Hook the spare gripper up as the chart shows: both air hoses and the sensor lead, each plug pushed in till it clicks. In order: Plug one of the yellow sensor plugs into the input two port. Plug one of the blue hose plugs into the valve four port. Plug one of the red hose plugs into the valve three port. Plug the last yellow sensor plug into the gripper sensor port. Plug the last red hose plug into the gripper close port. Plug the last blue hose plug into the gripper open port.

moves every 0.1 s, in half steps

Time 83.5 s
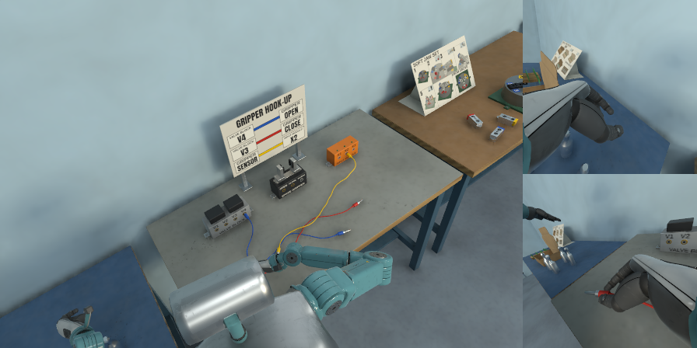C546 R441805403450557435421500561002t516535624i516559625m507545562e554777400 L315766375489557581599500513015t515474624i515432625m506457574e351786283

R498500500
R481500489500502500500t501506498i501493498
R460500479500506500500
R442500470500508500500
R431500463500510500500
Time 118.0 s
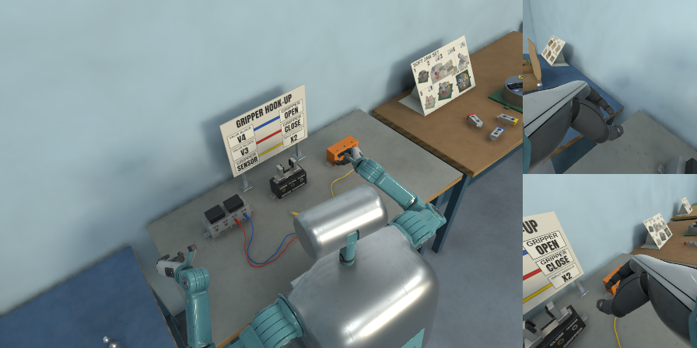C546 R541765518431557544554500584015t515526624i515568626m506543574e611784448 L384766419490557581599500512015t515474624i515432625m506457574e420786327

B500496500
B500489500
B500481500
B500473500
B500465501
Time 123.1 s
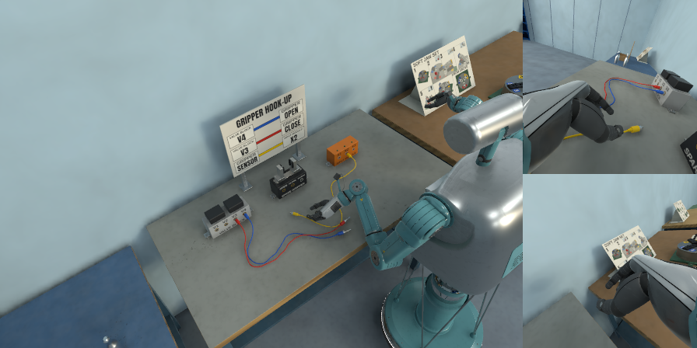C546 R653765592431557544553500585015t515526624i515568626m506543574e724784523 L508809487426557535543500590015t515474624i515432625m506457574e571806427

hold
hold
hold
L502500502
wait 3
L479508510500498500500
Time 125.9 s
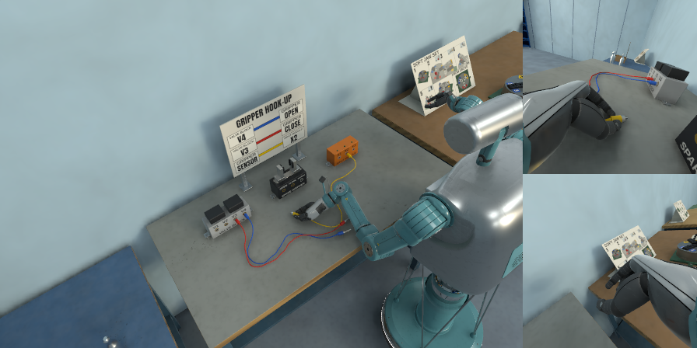C546 R653765592431557544553500585015t515526624i515568626m506543574e724784523 L494820494424557531542506591001t517464623i516441624m506457566e566803436

Lt499490497i502511496
Lm500499498
hold
L500500500
L500480500e490498499
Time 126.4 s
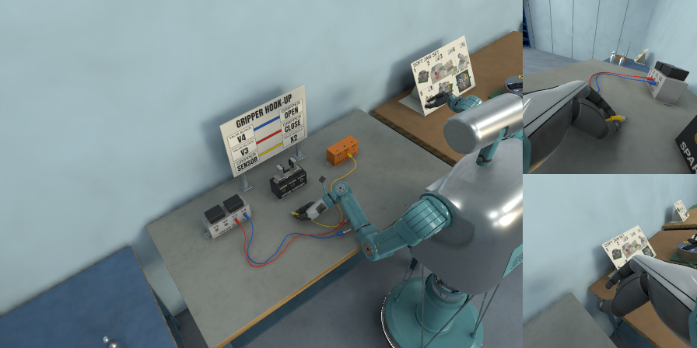C546 R653765592431557544553500585015t515526624i515568626m506543574e724784523 L494820494424558531542506591001t517464623i516441624m507456563e566803436

L500454502t499492498i501509498m500499499
L507434508502506500500t499497499i500504499
L517426517502512498500t500498500i500503500
L528422530504522498500
L539424541506530498500t501496499i501504499m500500501e494496504
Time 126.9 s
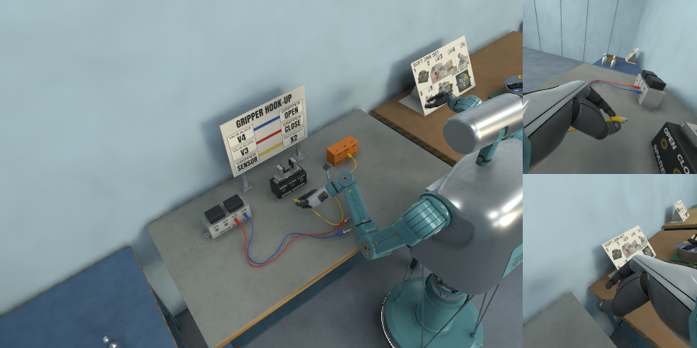C546 R653765592431557544553500585015t515526624i515568626m506543574e723784523 L498801500430558542553503585003t515466624i516441625m507455562e564802437

L543440545506534498500t501495499i501506499e496498502
L543462545504534498500i501505499
L543490545502536498500t501494498i501506498
L541512545502536498500t500496499i500505498e501506482
L531532548502532500500t500494499i500506498e480500477
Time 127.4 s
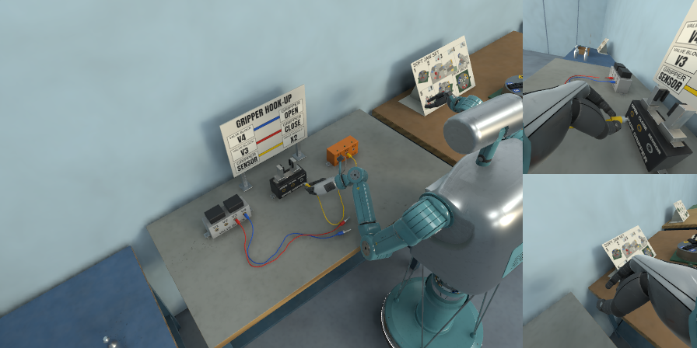C546 R653765592431557544553500585015t515526624i515568626m506543574e723784523 L510796512446558561575500566002t516465624i516441625m507455563e564802435

L520544551500528500500e463492481
L503548546500518500500t501491498i501508498e461488493
L491544539500508500500t501490497i501509497e478490506
L484540531500504500500t501489496i502511496m500500499
L484534527t501488496i502513496
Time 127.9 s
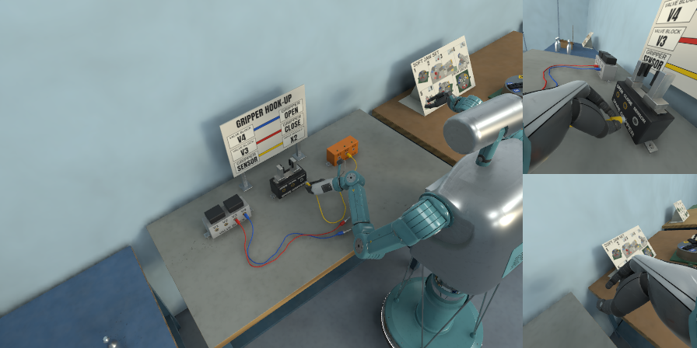C546 R653765592431557544553500585015t515526624i515568626m506543574e723784523 L510809524455557569584501554001t516464624i516442625m507455563e557800435

L487522519t502487495i503514495
L491508513
Lt502488496i502512496
Lt501493498i500507497
Lt501495499i500506498
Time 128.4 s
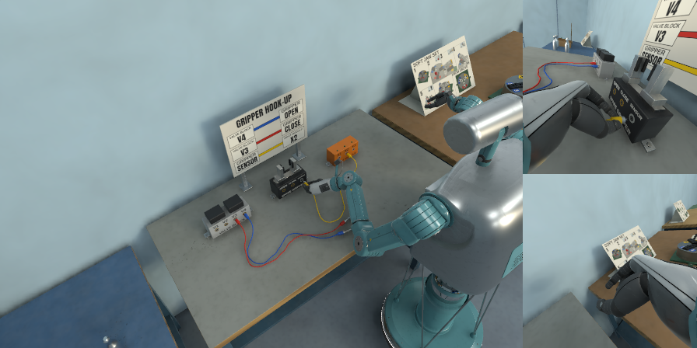C546 R653765592431557544553500585015t515526624i515568626m506543574e723784523 L508810527456557569584500554001t516464624i516442625m507455562e557799437

L500500500i500506498m500500501
hold
hold
L497498508500494498500
L495498514498490498500
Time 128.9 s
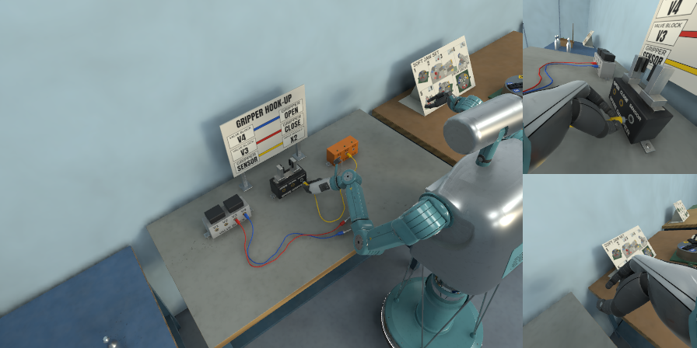C546 R653765592431557544553500585015t515526624i515568626m506543574e723784523 L508810528454558567583500556002t516465624i516441625m507455563e558799438

L495498516498492498500
L495500512
hold
L498500502t499497499
Lt499496499i500503499
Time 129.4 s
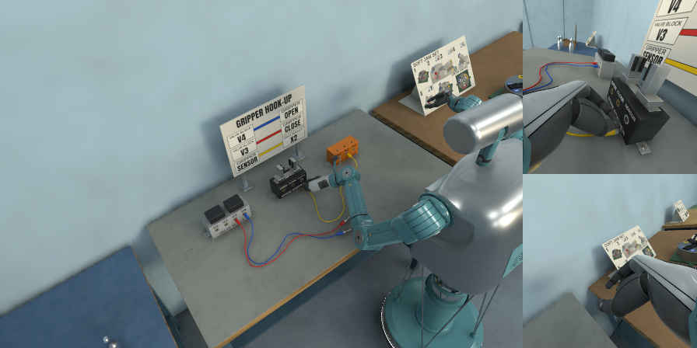C546 R653765592431557544553500585015t515526624i515568626m506543574e723784523 L507810530453559566581500558000t517460623i517447623m507455563e558797443

L500500500t498500501i499498502m500501511
hold
Lt499500502i500500502
Lt500505501i500497501m499500502
L500500498t500511501i499491500m499500501
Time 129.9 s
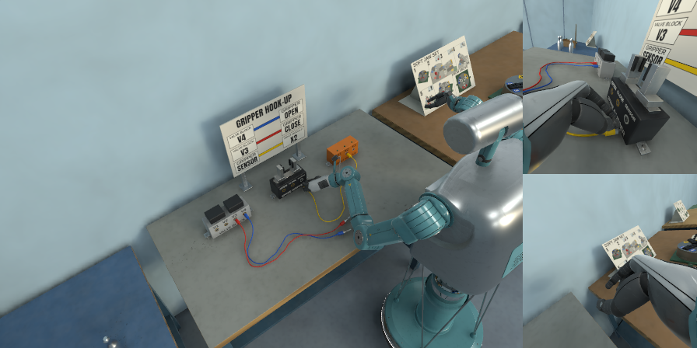C546 R653765592431557544553500585015t515526624i515568626m506543574e723784523 L507810530453559566581500558000t515462625i516444626m506456574e558797443

L502500498t500512500i499490500
hold
Li499496500
L500500500
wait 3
Li500499500
hold
hold
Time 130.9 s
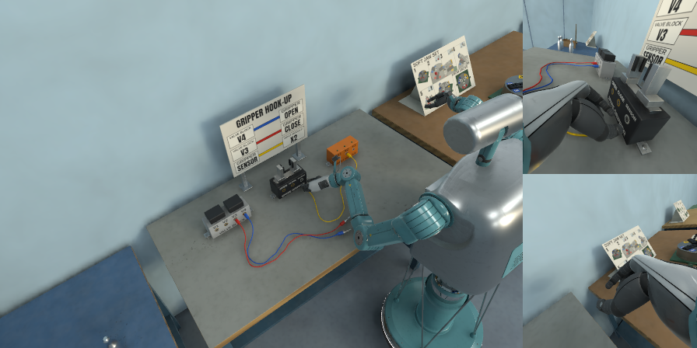C546 R653765592431557544553500585015t515526624i515568626m506543574e723784523 L507810529453559566581500558012t515472625i515435626m506456575e559798442

L505478492e483494493
L511454481500502500500e479496485
L512444465498508500500e478502468
L508450449498516500500
L504460438498526500500
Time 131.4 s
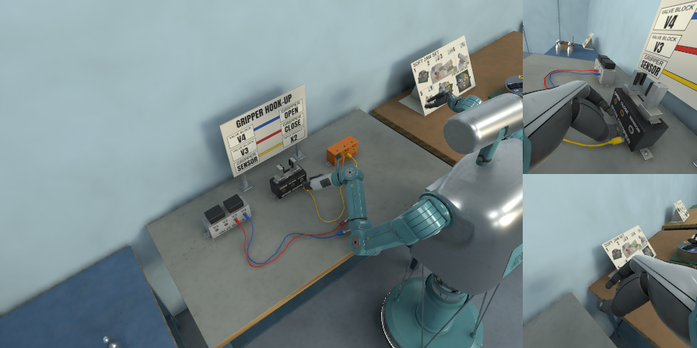C546 R653765592431557544553500585015t515526624i515568626m506543574e724784523 L509800522457559568585500553012t515473625i515435626m506456575e553798435

L499474432496532500500
L497482432496534500500
L497484432496536498500e456482389
L499484432496536498500e454468385
L499484432496536500500
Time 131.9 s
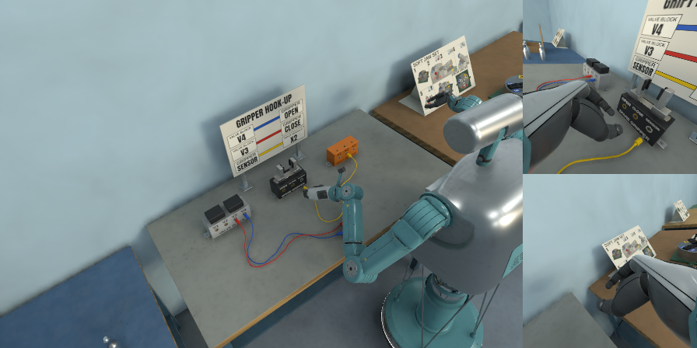C546 R653765592431557544553500585015t515526624i515568626m506543574e724784523 L510794504480562576597501524012t515473625i515435626m506456575e543795407

L497484432498536500500
L497484432498536498500
L497484432496534498500
L499484432496534500500
L499484434496536500500e501406400
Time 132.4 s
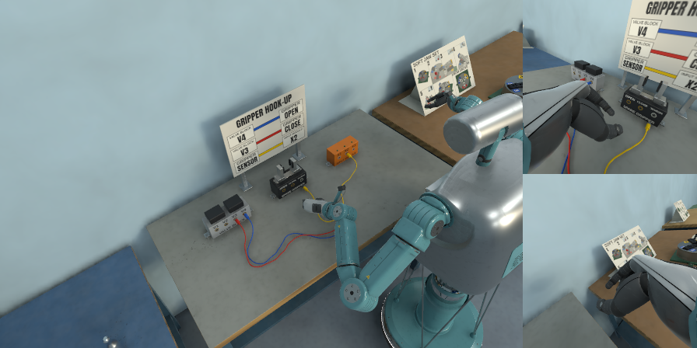C546 R653765592431557544553500585015t515526624i515568626m506543574e724784523 L511790487503564577600501495012t515473625i515435626m506456575e536774375

L499486436496536498500e516418413
L497486436496536498500
L498484438496534500500
L496486450498526500500e525456458
L497490462498518500500e522482476
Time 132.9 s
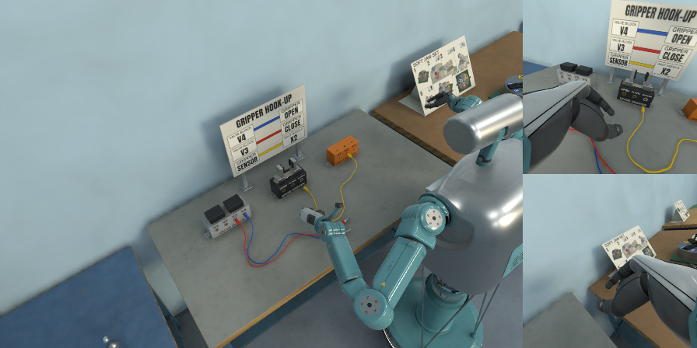C546 R653765592431557544553500585015t515526624i515568626m506543574e724784523 L512786469529566569592500461012t515473625i515435626m506456575e542756357

L498494474498514500500e517496485
L499496482500510500500e511498491
Le506502498
hold
hold
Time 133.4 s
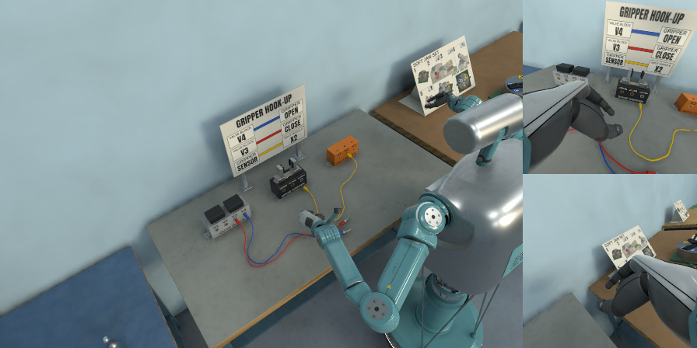C546 R653765592431557544553500585015t515526624i515568626m506543574e723784523 L512785465534567566589500454012t515473625i515435626m506456575e545756354

L503508512500492498500t500501500i500498500e500520506
L504516526502484498500t500502500e497538518
L507522540506474498500i500498500
L508526550508468499500
L508528554508466499500
